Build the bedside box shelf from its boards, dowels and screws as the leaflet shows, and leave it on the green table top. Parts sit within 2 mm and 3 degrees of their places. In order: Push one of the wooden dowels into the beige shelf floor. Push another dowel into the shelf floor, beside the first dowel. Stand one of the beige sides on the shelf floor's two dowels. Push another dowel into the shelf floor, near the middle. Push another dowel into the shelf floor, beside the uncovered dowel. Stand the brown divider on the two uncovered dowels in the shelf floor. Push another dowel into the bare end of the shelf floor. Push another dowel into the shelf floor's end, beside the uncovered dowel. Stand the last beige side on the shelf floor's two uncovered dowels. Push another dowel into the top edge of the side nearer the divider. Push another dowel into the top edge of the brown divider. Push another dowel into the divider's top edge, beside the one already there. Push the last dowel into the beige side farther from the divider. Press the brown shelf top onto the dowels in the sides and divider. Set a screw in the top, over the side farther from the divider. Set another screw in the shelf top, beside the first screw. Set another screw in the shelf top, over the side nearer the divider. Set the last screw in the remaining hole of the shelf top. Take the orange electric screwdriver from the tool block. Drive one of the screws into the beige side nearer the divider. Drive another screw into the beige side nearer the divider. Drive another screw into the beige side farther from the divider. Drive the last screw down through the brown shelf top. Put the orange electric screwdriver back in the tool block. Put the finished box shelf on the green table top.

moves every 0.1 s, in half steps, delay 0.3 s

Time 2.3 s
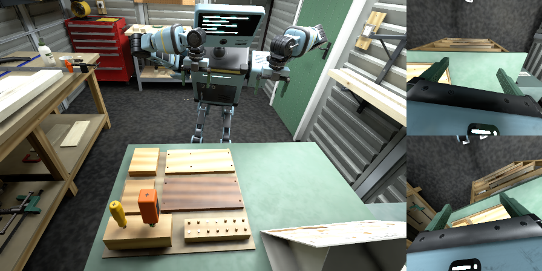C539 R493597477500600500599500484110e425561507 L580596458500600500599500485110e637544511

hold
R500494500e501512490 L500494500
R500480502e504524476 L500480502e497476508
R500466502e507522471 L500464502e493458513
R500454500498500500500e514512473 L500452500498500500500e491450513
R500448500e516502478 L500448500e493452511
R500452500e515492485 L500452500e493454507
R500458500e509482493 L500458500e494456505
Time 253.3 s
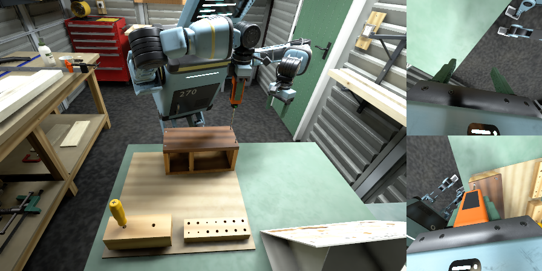C539 R534582423500600500506500400042e460535401 L589614448500600500450500586080e626559515

R500510500
R502512500
R500514500
R500516500
R500518500
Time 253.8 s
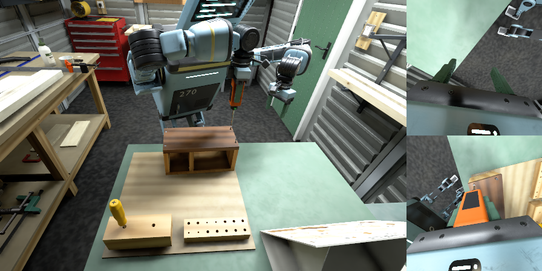C539 R533584423500600500506500400042e460536400 L589614448500600500450500586080e626559515

R500520498
R500522498
hold
R502522500
hold
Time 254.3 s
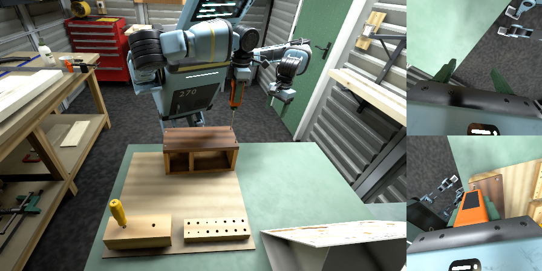C539 R533584423501600500507499400042e460536400 L589614448500600500450500586080e626559515

hold
R500520498
R500520498
hold
R502522498
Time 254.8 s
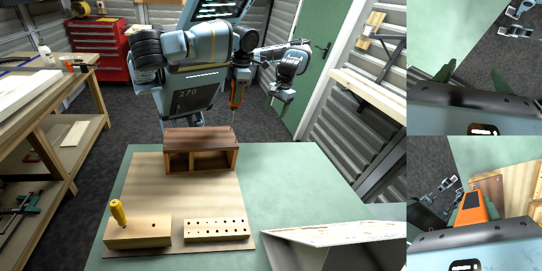C539 R533585423500600499507499400042e460537400 L589614448500600500450500586080e626559515

R502522500
R500524500
R500526498
hold
R502526498
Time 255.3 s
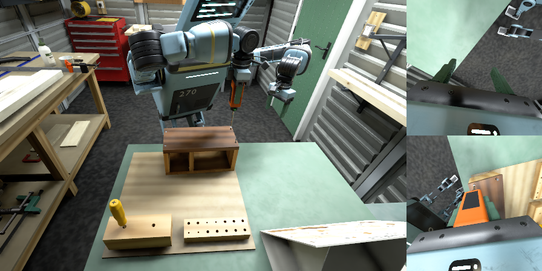C539 R533585423500600500507500400042e460537400 L589614448500600500450500586080e626559515

hold
R502526498
R500526498
R500526498
hold
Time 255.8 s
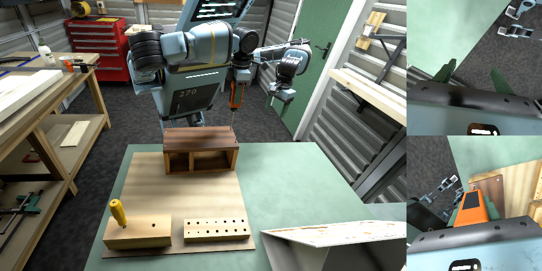C539 R533586423501600500507500400042e460537400 L589614448500600500450500586080e626559515

R502526498
R502526498
R500526498
R500526498
R500526498
